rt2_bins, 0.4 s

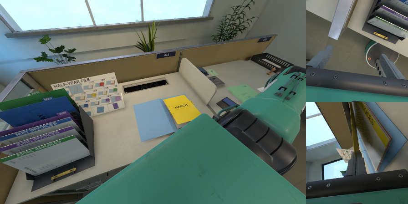R 250 -547 69, 94 29 -17, -19 3 -98, 0. L 481 537 434, 0 0 -100, 0 -100 0, 110. Base. Head -34 50. Camera 116 -43 717, 53 -36 -77, -56 -83 0

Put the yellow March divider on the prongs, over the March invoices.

0 128 128 128 128 129 129 177 128 128 128 128 128 128 0 128 128 128 128 128
